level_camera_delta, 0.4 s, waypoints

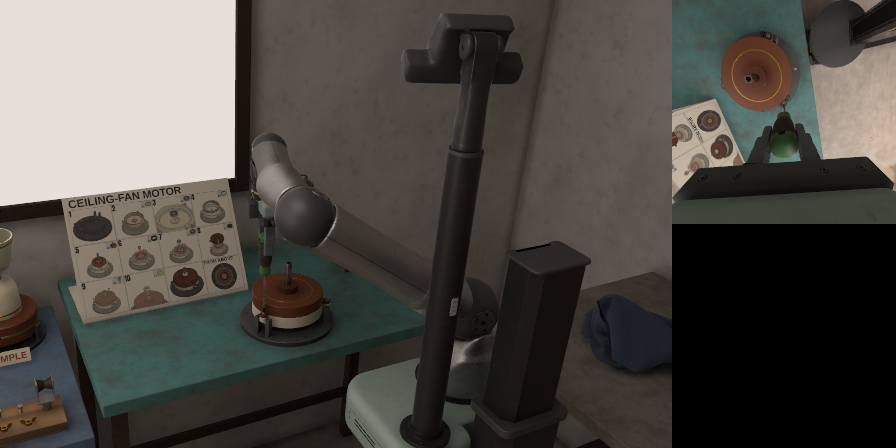R -112 707 1426, -1 100 -1, 35 -1 -94, 32. Camera 1748, 3 41 91, 100 -6 0

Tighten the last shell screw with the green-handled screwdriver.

R499503498502524499468
